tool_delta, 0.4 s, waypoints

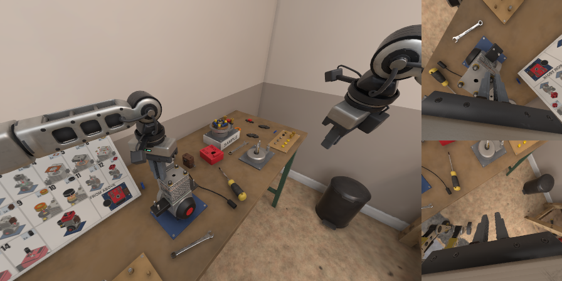R 300 223 332, 6 95 29, 87 -20 46, 15. L -149 343 337, -1 100 -1, -97 0 23, 9. Base. Camera 540, 0 55 83, 100 0 0

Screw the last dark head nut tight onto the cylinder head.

R501500501501499500500 L499497500501500460515 B500500500
